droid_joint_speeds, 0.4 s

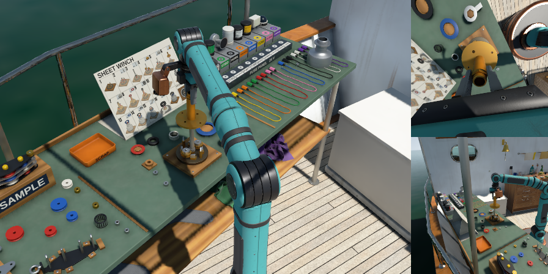R joints 15 -1 82 0 99 -99, 614 -151 289, -1 0 -100, -99 12 1, 32. Base. Camera -468 518 1168, 64 -43 -64, -56 -83 0

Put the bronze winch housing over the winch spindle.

[0.00, -0.02, 0.10, 0.00, -0.08, 0.00, 0.80, 0.000, 0.000, 0.000]
